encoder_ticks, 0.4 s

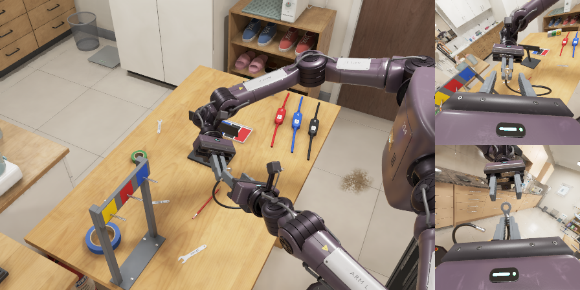R joints 82 13 -96 50 -25 76 -153, 560 108 351, -43 89 -13, 77 44 46, 9. L joints 33 81 -37 128 -22 4 51, 517 140 393, 60 -73 -33, -78 -44 -45, 48. Torso joints 895. Base. Camera 400 831 1170, 17 -70 -69, -97 -23 0
2980,2192,953,2614,1762,2909,302,9,2424,2968,1628,3502,1796,2091,2629,48,895,0,0,2048

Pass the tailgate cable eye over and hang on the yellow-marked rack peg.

2978,2194,955,2617,1762,2908,302,0,2460,2859,1606,3463,1734,2030,2591,36,895,0,0,2048
